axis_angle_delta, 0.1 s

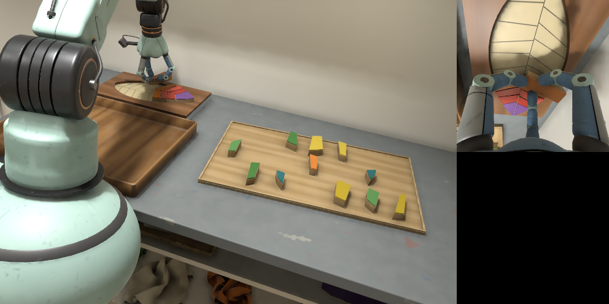R 615 173 65, 9 0 -100, 97 -22 9, 22, tips 0 -18 132, 17 8 132, -18 9 132. Base. Camera -535 -459 600, 82 25 -51, 35 -93 10

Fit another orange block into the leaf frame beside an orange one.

position: 0.0 0.0 0.0; gripper: 0.7; thumb: 0.0 0.0 -0.1; index: -0.7 -0.1 -0.4; middle: 0.7 0.0 -0.4
base: 0.0 0.0 0.0
